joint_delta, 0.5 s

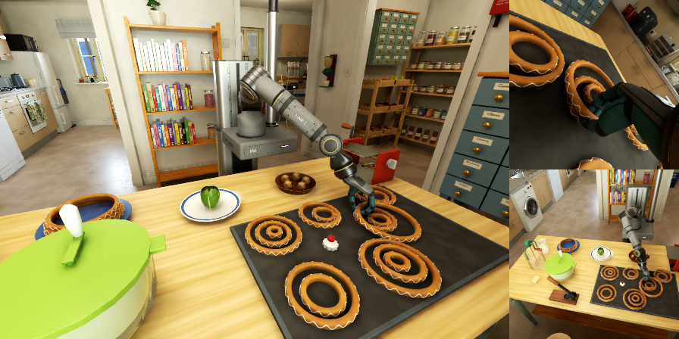R joints 24 67 46 82 -68 19 19, 611 125 35, 0 0 -100, 87 50 0, 10, tips 13 29 103, 18 50 104, 3 53 104. Torso joints 581. Base. Camera 1024 -396 433, -84 36 -41, 39 92 -1

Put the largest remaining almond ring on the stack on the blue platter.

R513477506522503489505490t502515495i499489496m500496499
